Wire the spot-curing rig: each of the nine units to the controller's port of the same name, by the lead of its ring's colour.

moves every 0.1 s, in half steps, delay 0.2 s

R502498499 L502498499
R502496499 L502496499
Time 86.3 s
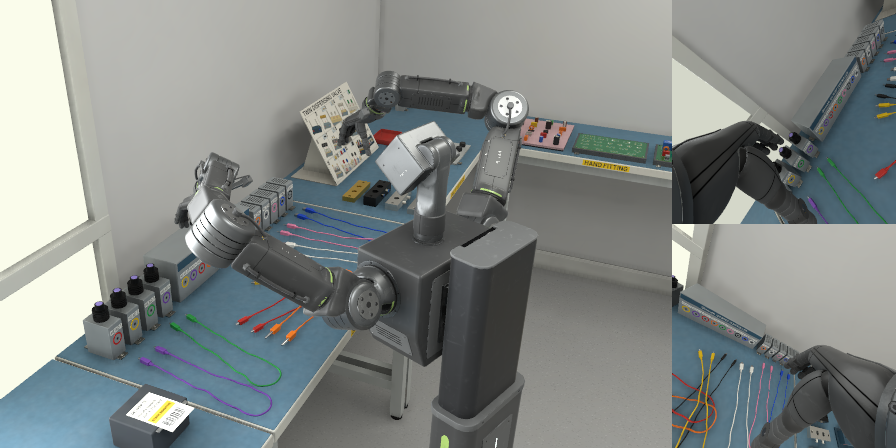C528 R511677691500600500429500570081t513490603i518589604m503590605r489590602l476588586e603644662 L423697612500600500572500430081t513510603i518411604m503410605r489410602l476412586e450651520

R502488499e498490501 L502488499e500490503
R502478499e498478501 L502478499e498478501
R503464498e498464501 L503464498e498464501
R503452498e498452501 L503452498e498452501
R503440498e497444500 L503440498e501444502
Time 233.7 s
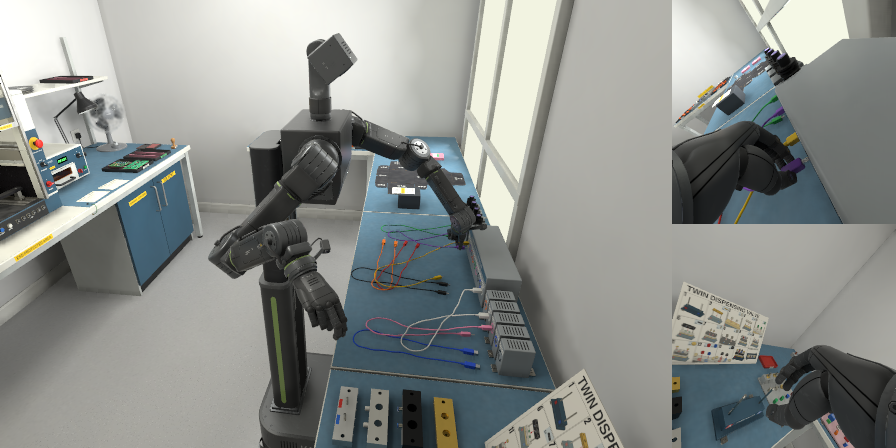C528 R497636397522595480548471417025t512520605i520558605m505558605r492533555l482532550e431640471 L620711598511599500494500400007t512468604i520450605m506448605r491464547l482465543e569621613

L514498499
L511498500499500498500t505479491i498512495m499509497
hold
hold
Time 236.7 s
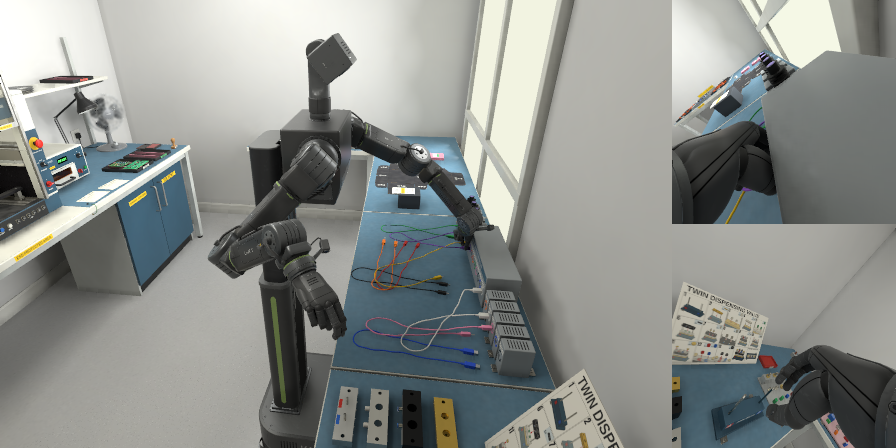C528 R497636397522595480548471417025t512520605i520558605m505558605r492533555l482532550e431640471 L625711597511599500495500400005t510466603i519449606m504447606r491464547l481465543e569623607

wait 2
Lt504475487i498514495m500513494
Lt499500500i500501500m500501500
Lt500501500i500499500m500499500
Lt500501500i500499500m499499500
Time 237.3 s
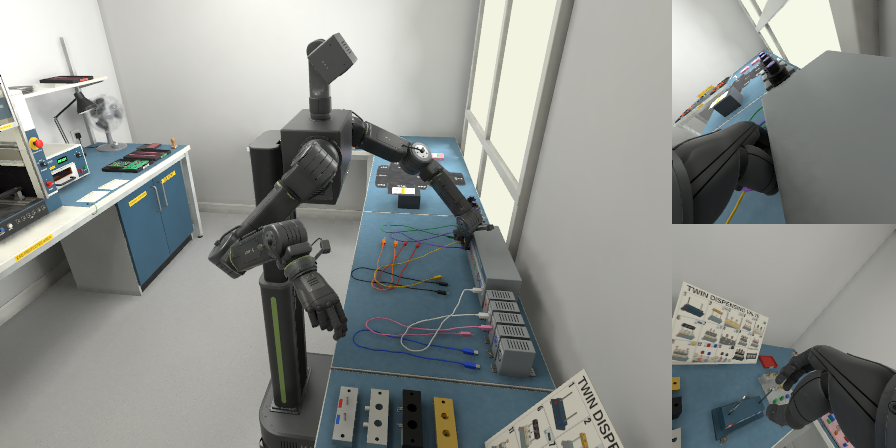C528 R497636397522595480548471417025t512520605i520558605m505558605r492533555l482532550e431640471 L625711597511599499495500400006t510466604i519449606m505447606r491464547l481465543e569622607

Lt500501499i500498499m500498499
Lt500501499i500497499m500498499
Lt501511500i500492500m500492500r500502502l501501503
Lt502510501i500494500m500494500r500501503
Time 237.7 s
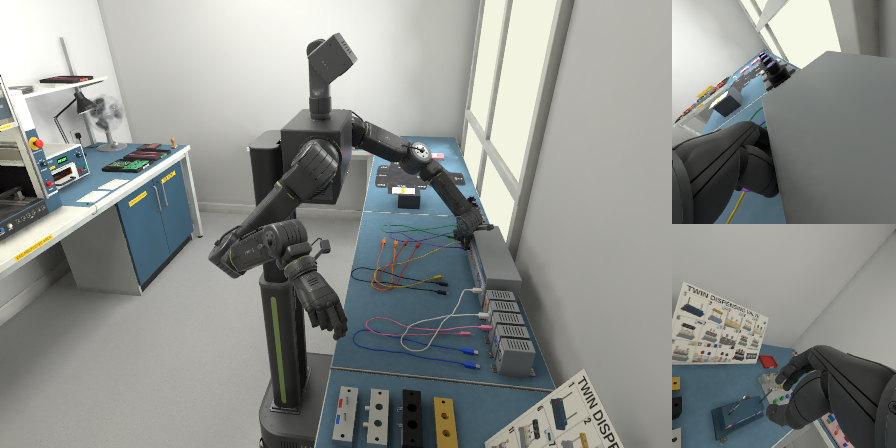C528 R497636397522595480548471417025t512520605i520558605m505558605r492533555l482532550e431640471 L625711597511599499495500400011t510469604i519447606m504445606r491464547l481465543e569622607

Li501498500m500498500r500502505l501501505
Li501501500m501501500r500500504l500501503
L491490504t501501500m501502500r500500502
L478474504i500501500r500500502l500500501
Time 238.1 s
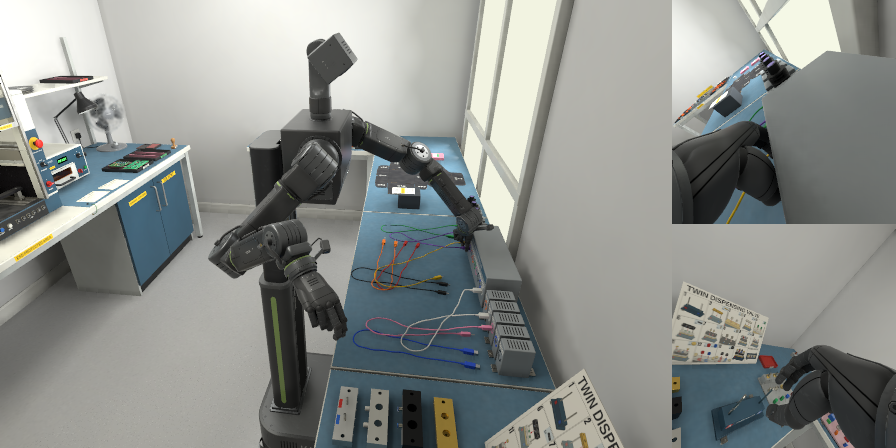C528 R497636397522595480548471417025t512520605i520558605m505558605r492533555l482532550e431640471 L625711597512599499495500400026t512479604i519440605m505440605r491465550l482466546e569622607

L458458508500502500500m500501500l501500501e514452557
L436452512501508502500r500500502l501500501e515434569
L419460528497512503500l500500501e506432586
L409472553490518506500r500500501l500500501e493438606
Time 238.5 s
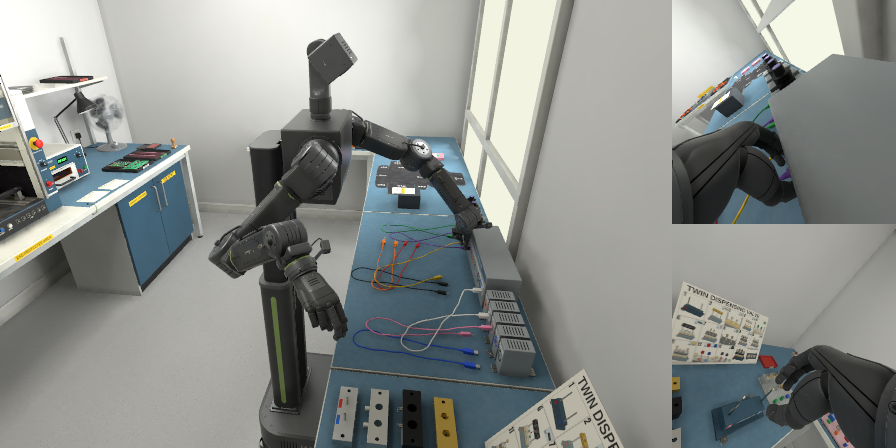C528 R497636397522595480548471417025t512520605i520558605m505558605r492533555l482532550e431640471 L623709597512599499495500400025t512480604i520442605m506442605r491466554l482467548e570619611

L415486583484518508500l500500501e470454630
L434496610478518509500r500501501
L450500629477514507500
L463500640483512505500
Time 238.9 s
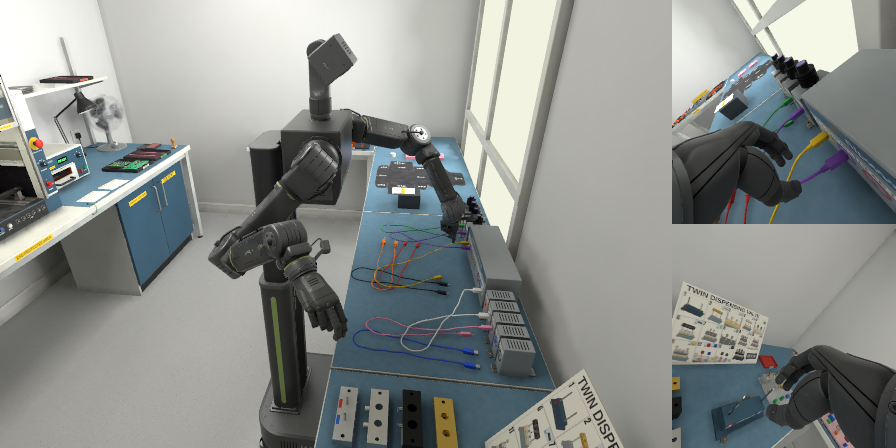C528 R497636397522595480548471417025t512520605i520558605m505558605r492533555l482532550e431640471 L611703603510599495487497401025t512480604i520442605m505442605r492466555l482467550e570609626

L468500642490510502500e418494619
L470500641500508500500e419500601
L471502638508506499500e420508586
L472506636517506495500
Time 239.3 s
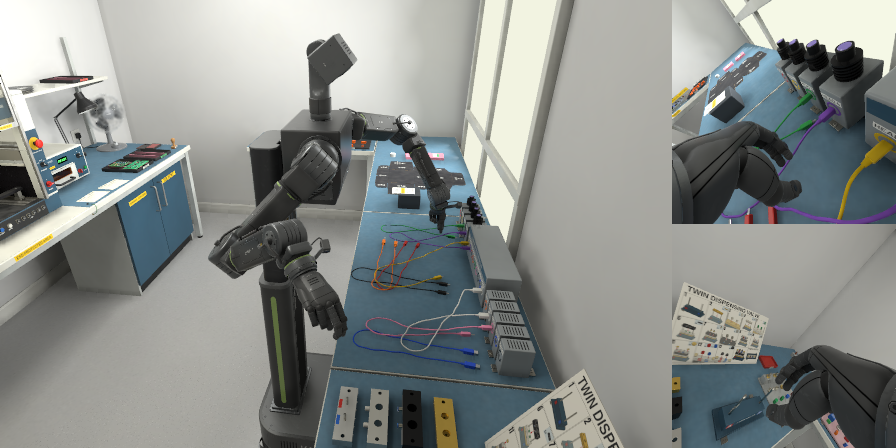C528 R497636397522595480548471417025t512520605i520558605m505558605r492533555l482532550e431640471 L604704623506599485480486403025t512480604i520442605m505442605r492466556l482467550e560606647

L473510622521506494500
L479514599521504494500
L484512569517502495500
hold
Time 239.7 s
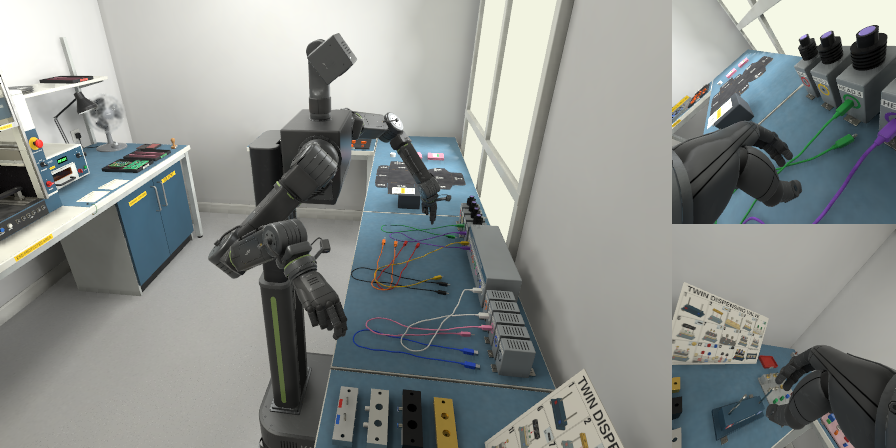C528 R497636397522595480548471417025t512520605i520558605m505558605r492533555l482532550e431640471 L600704644507599490476492403025t512480604i520442605m505442605r492466556l482467550e549607659

hold
L498500505
hold
hold
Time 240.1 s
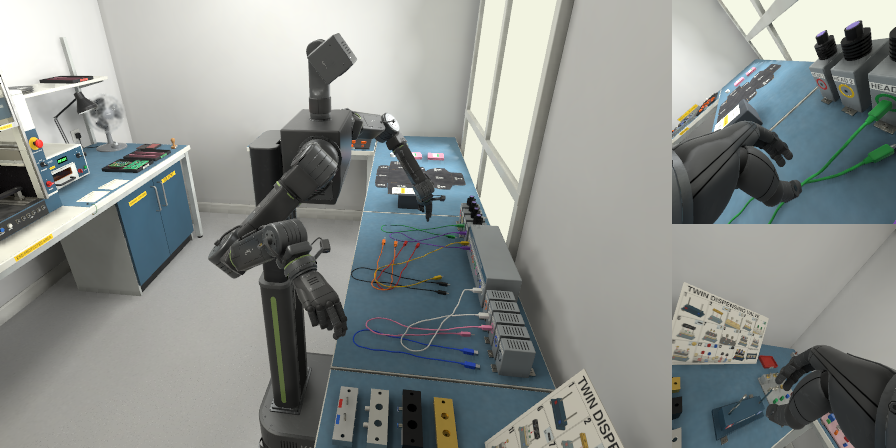C528 R497636398522595480548471417025t512520605i520558605m505558605r492533555l482532550e431640471 L598706653509600497475500403025t512480604i520442605m505442605r492466556l482467550e546608660

hold
B502502495
B508508481
B515515464
B518519456
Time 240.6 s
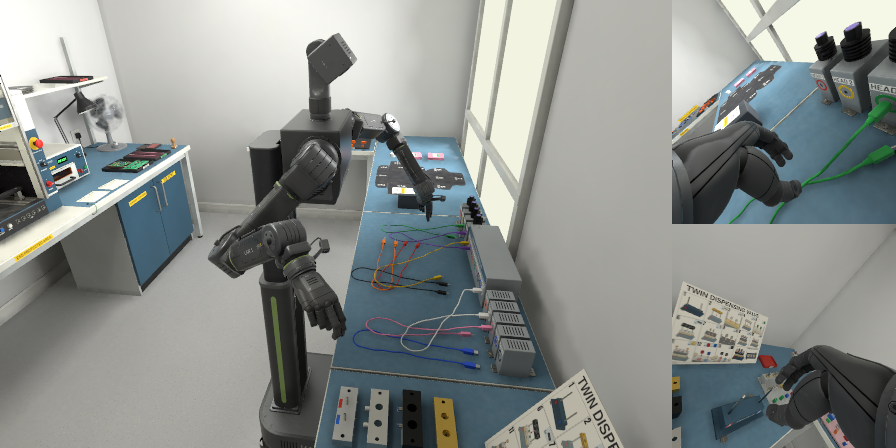C528 R495636397522595480547471417025t512520605i520558605m505558605r492533555l482532550e431640471 L599706652509600498474500403025t512480604i520442605m505442605r492466556l482467550e547608660

B515517462
B509510479
hold
hold
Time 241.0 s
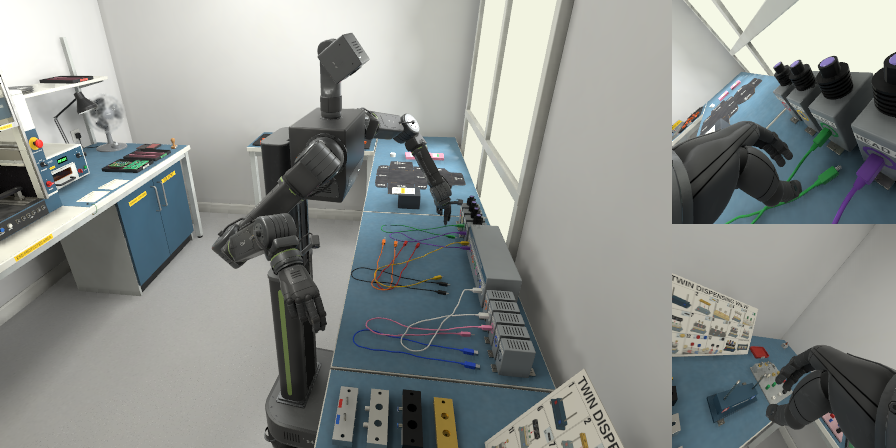C528 R487636403519595477538471412025t512520605i520558605m505558605r492533555l482532550e429640482 L618707644508600496464500407025t512480604i520442605m505442605r492466556l482467550e565608657

hold
hold
hold
hold
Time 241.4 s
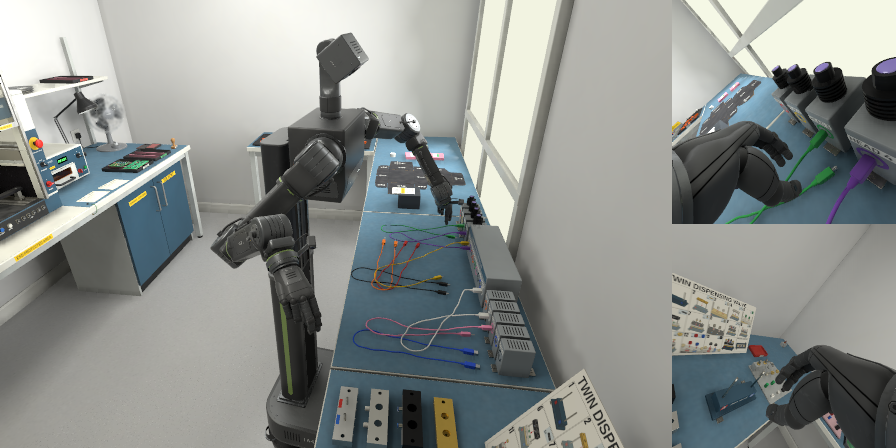C528 R485636401520595477537471412025t512520605i520558605m505558605r492533555l482532550e429640483 L617705643509600497464500407025t512480604i520442605m505442605r492466556l482467550e567608657

hold
hold
hold
hold
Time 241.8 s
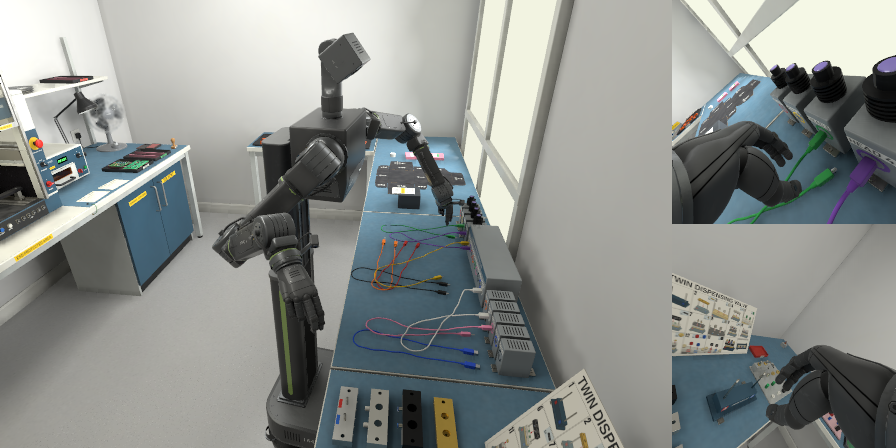C528 R487636402520595477538471412025t512520605i520558605m505558605r492533555l482532550e430640483 L618706644509600497464500407025t512480604i520442605m505442605r492466556l482467550e567608657

hold
hold
hold
hold
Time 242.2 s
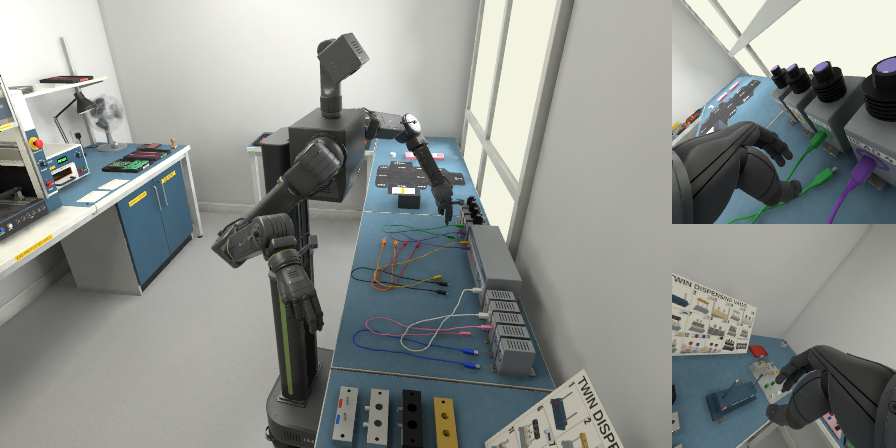C528 R486636402520595477537471412025t512520605i520558605m505558605r492533555l482532550e430640483 L618706643509600497464500407025t512480604i520442605m505442605r492466556l482467550e567608657

L497506497497500493500
L497514493493502483500t501491498i499504499m500504498r500500499
L496524489489502472500t500498500i500502500m500502500r500499500e480526510
L496530484486502465500t501492498i500504499m500504499r500500499e473536513
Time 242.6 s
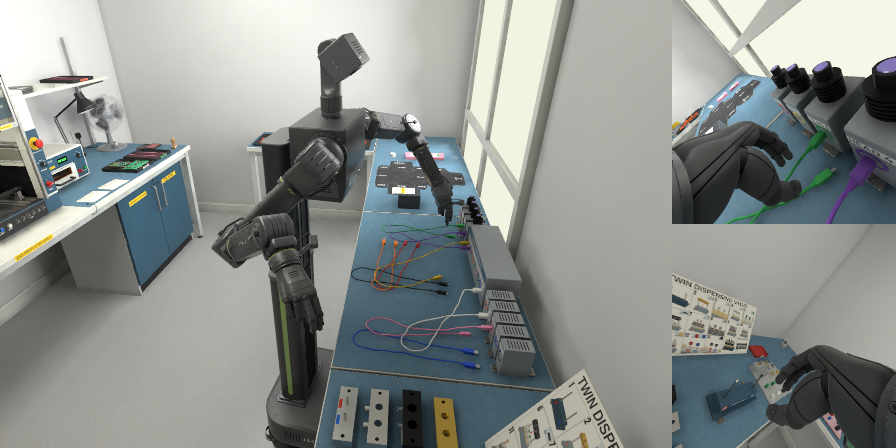C528 R486636402520595477537471412025t512520605i520558605m505558605r492533555l482532550e430640483 L618707643510599496464500407025t512479604i520442605m505442605r492466556l482467550e567608657

L494536485486502465500t502483494i499509497m499509497r500500498l501500498e468544513
L496538484487502467500t500503501i500499501m500499501r500500501l501500500e472544507
L496542489489502477500r500500501l500500501e481548497
L497544493492502484500e484544493
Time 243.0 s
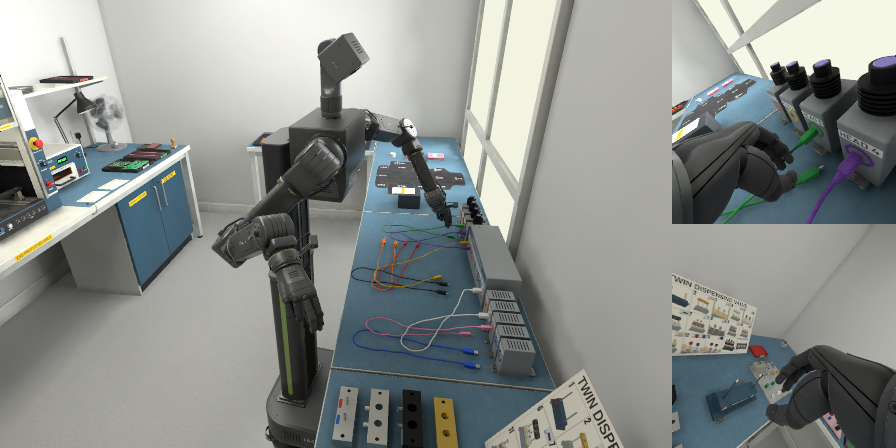C528 R486636402520595477537471412025t512520605i520558605m505558605r492533555l482532550e430640483 L618711641527596490463500407004t514466601i519450603m505450603r492466554l482467549e564612658

L504540499e489540489
L511534506499500496500m500499500e493534488
L519524510e497526488
L522518513e499522487
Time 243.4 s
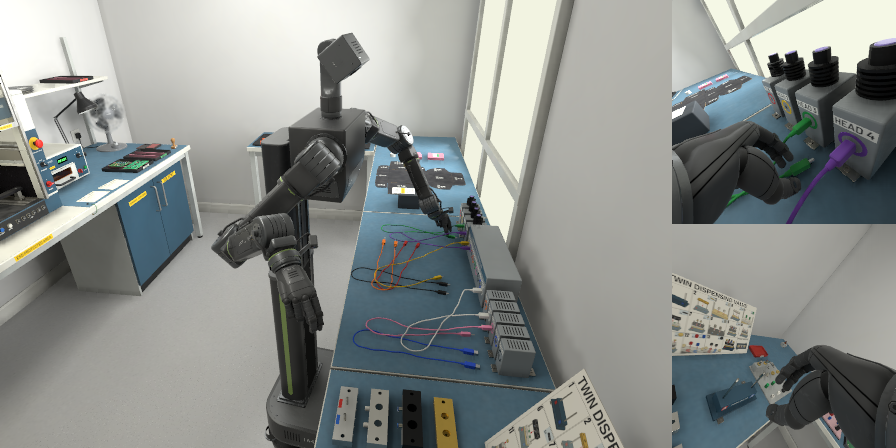C528 R486636402520595477537471412025t512520605i520558605m505558605r492533555l482532550e430640483 L619718640535593485462500408021t513477604i520444606m505444605r492466555l482467550e561619658

L519522510i500500499e499522487
L511526506e499524486
L506524504e498518490
L504518505i501496501
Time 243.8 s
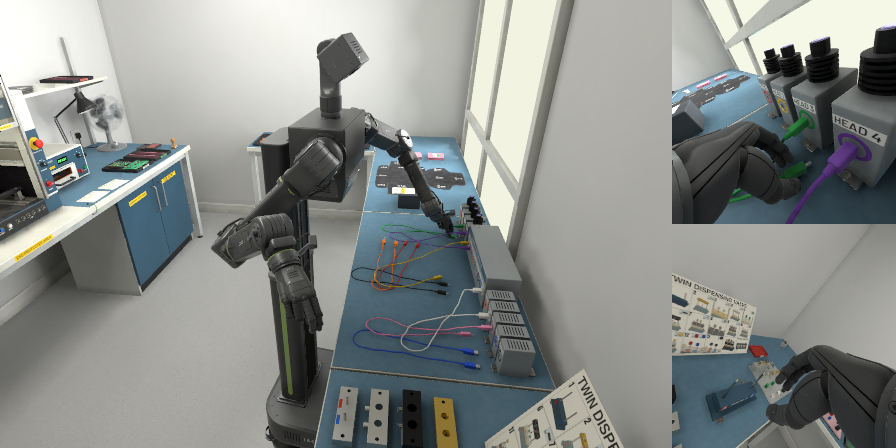C528 R486636402520595477537471412025t512520605i520558605m505558605r492533555l482532550e430640483 L621721641535592486462500407020t513478604i519447605m505444605r492466555l482467550e561623656

Li501495501
Li501495501
hold
Li501495501
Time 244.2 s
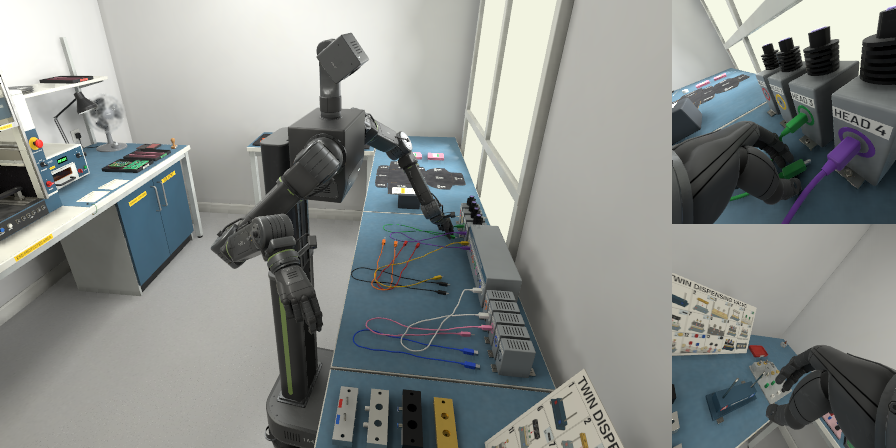C528 R486636402520595477537471412025t512520605i520558605m505558605r492533555l482532550e430640483 L622723641536592486462501407021t513478605i520445605m506444605r492466555l482467550e560625655

Lt500497500i500500501m500502500
Lt500495500i500504500m500504500
Lt500495500i500505500m500504500
Lt500495500i500505500m500504500
Lt500495500i500504500m499505500
Lt499500500i499500500
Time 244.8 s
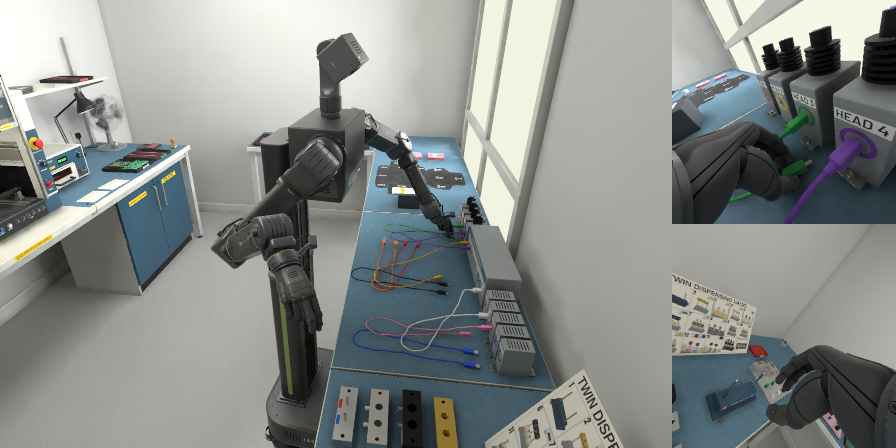C528 R486636402520595477537471412025t512520605i520558605m505558605r492533555l482532550e430640483 L622723642536592486462501407013t513474605i520449605m506446605r492466555l482467550e560625655

Li500499500m499505500
Lm500505500
Lm500506500
hold
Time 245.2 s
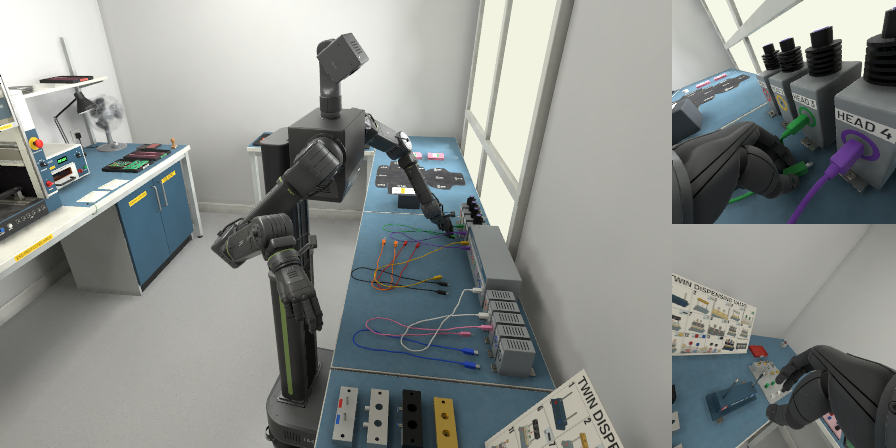C528 R486636402520595477537471412025t512520605i520558605m505558605r492533555l482532550e430640483 L622722642536592486462501407012t512473605i519451605m506448606r492466555l482467550e560625655

Lm499507499
Lm499508499
hold
L502508493m499508499
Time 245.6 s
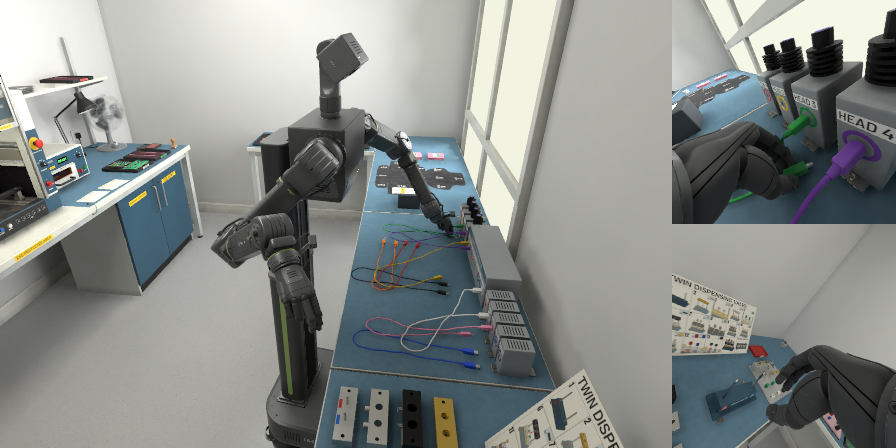C528 R486636402520595477537471412025t512520605i520558605m505558605r492533555l482532550e430640483 L622722642536592486462501407011t512474605i520450605m506449606r492466555l482467550e560625655

Lm499509499
Lm499509498
Lm499510498
Lm499511498
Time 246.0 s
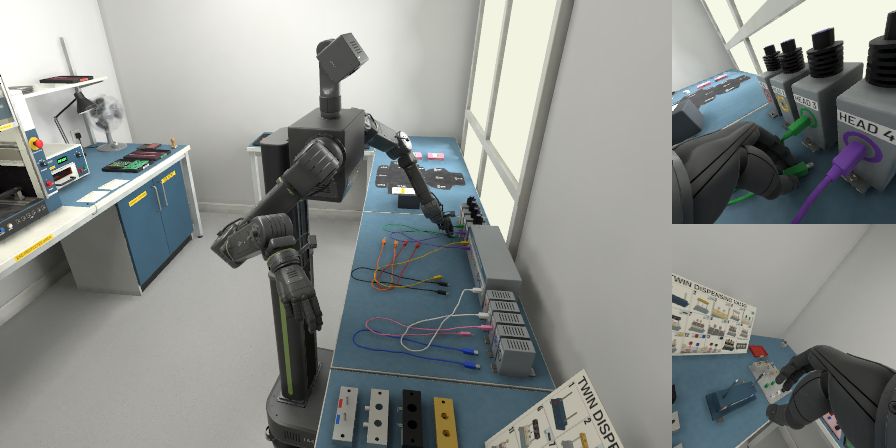C528 R486636402520595477537471412025t512520605i520558605m505558605r492533555l482532550e430640483 L622722642536592487462501407011t512474605i520451605m506450608r492466555l482467550e560625655

Lt500497499i500501500m499506497
Lt501489497i499505499m499510495r500500499l500500499
Lt502482494i499508497m499514493r500500497l501500498
Lt503478492i498510496m498516492
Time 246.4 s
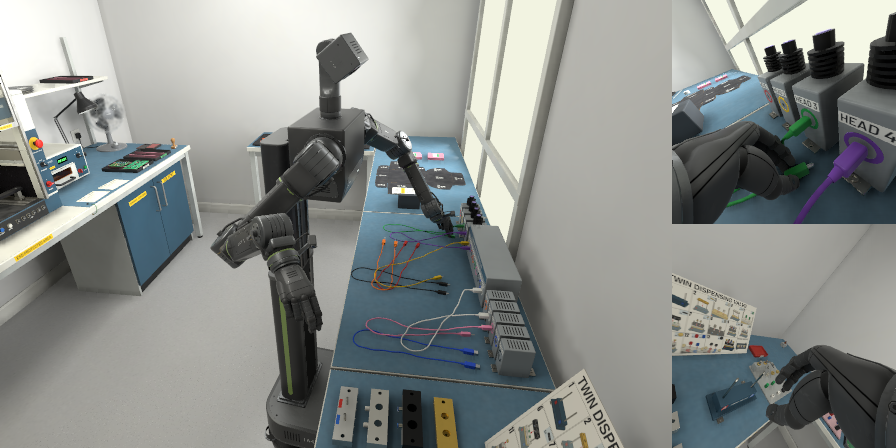C528 R486636402520595477537471412025t512520605i520558605m505558605r492533555l482532550e430640483 L622722643536592487462501407010t512473605i520451605m506451608r492466555l482467550e560625655

Ll501500498
Lr500500498l501500498
Lr500500498
Lr500500498l500500498
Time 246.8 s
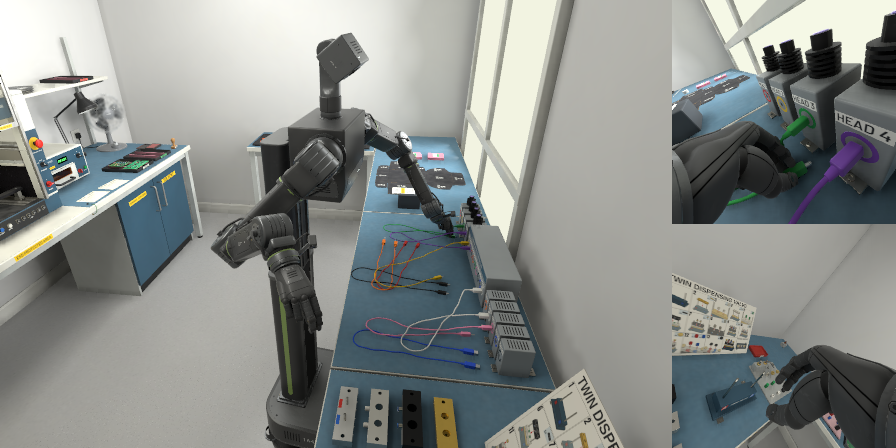C528 R486636402520595477537471412025t512520605i520558605m505558605r492533555l482532550e430640483 L622722642536592486462501407005t512470604i519454605m502452607r492466553l483467548e560625655

hold
Lr500500498l500500498
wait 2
L488508498r500499498l500499499
L478506498
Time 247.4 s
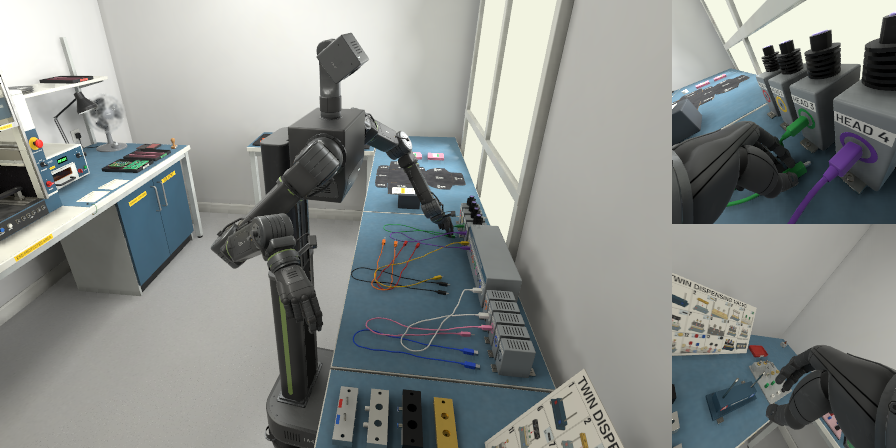C528 R486636402520595477537471412025t512520605i520558605m505558605r492533555l482532550e430640483 L622722642536592486462501407005t512471604i518454604m501453606r492467549l482467545e560625655

L468504502e481502516
L465502503e477502518
L471500503t500486495i500505498m504508496r500500501l500500501
Lt497500499i500498500m503497499r500501503
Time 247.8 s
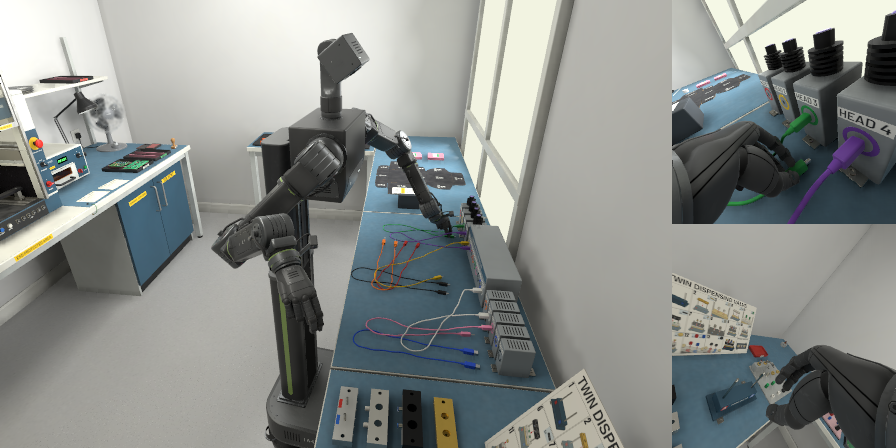C528 R486636402520595477537471412025t512520605i520558605m505558605r492533555l482532550e430640483 L620722642536592486462500407003t515470604i519452605m501455606r492466548l482466544e559625656

Lt495508500i501493500m502489500r500501506l500501504
L496500501t495510500i500491500m501489499
Lt497509501i500492500m501490500
Lt499504500i500497500m502496500r500499502l500500501
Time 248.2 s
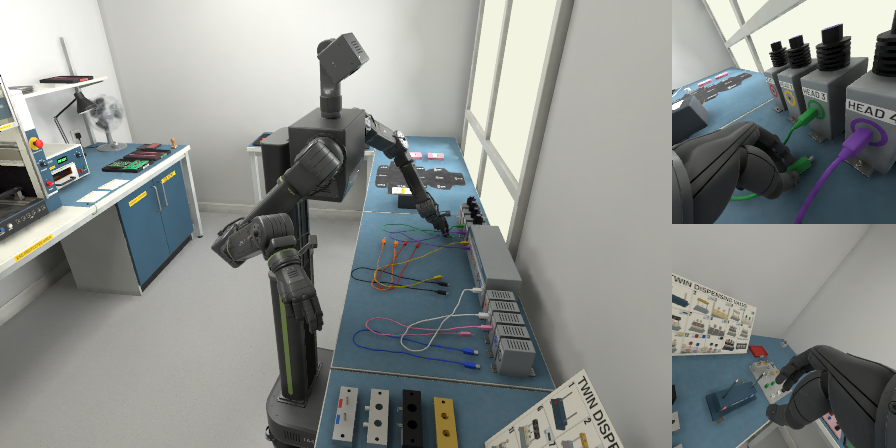C528 R486636402520595477537471412025t512520605i520558605m505558605r492533555l482532550e430640483 L617722642535592485462500407012t514473604i520447605m504449605r492467552l482467546e557625658

Lt500501500r500500501l500500501
Li500501500m500501500r500500501l500500502
L500500500501500504500
L500500500503500507500
L500500500504500509500
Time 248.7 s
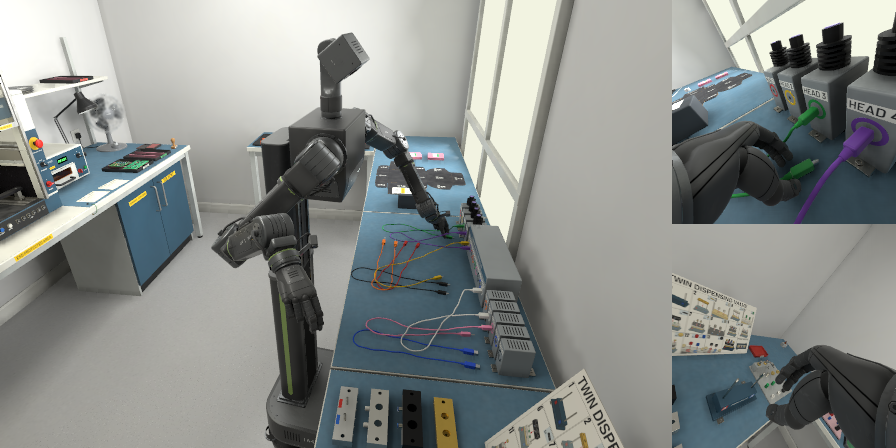C528 R486636402520595477537471412025t512520605i520558605m505558605r492533555l482532550e430640483 L617722642535592485462500407023t513479604i520443605m505443605r492467555l482467549e557625658

L500500500504500511500
L500500500504500511500
L502500499504500511500
L500500500504500511500
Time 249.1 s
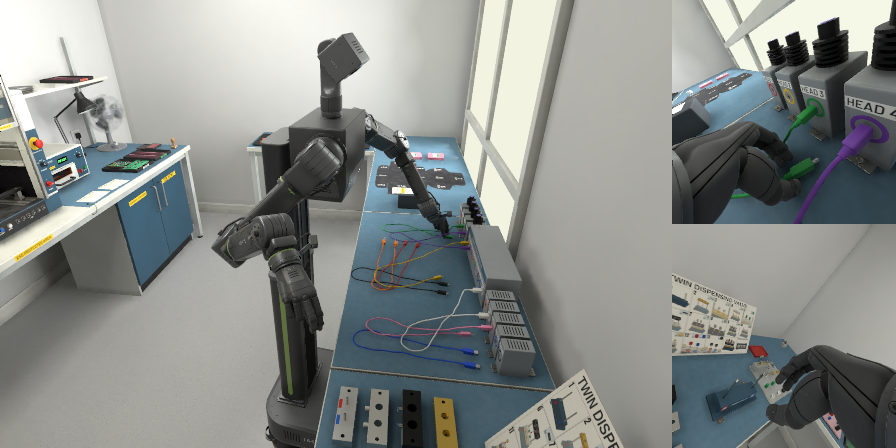C528 R486636402520595477537471412025t512520605i520558605m505558605r492533555l482532550e430640483 L617722642530594487462500407023t513479604i520443605m505443605r492467555l482467550e557624658

L500500500504500511500
L500500500504500511500
L501500497504500511500
L501500497504500511500
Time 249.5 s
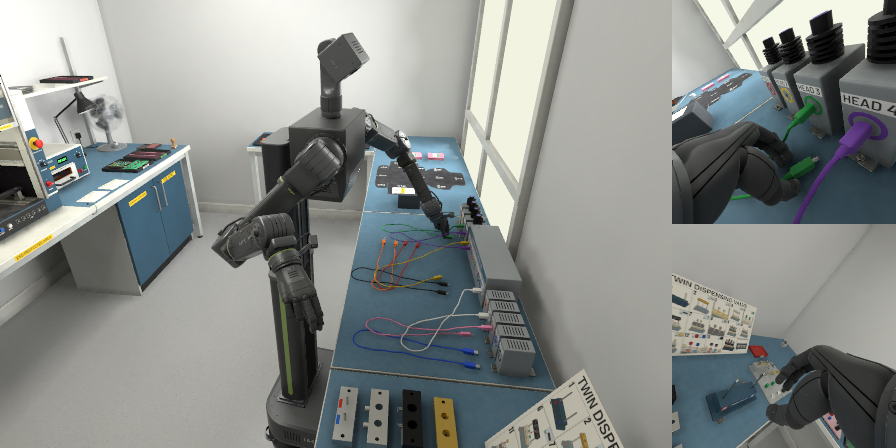C528 R486636402520595477537471412025t512520605i520558605m505558605r492533555l482532550e430640483 L617722642525596490462500407023t513479604i520443605m505443605r492467555l482467550e559624657

L501500497504500511500
L500500500505500513500
L501500502505500513500
L500500500504500511500
